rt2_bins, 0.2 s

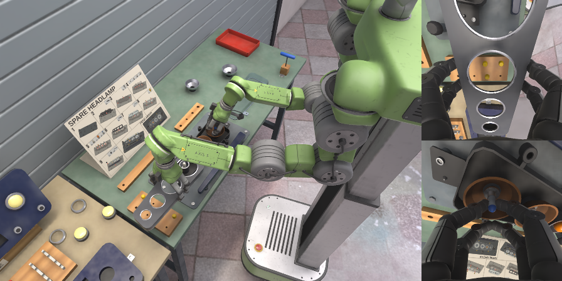R 486 -67 80, 36 8 -93, -21 98 0, 5, tips 18 -9 146, 18 11 146, -18 4 145, -18 -5 144. L 513 298 159, 0 0 -100, -97 26 0, 92, tips 19 54 147, 18 -54 147, -18 -51 147, -18 52 147. Base. Camera 213 749 1094, 20 -58 -79, -94 -33 0

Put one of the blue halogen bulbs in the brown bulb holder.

0 129 127 144 128 128 128 255 128 128 128 128 128 128 128 128 128 128 128 128 128 128 128 128 128 128 100 128 128 128 128 128 128 128 128 128 128 128 128 128 128 128
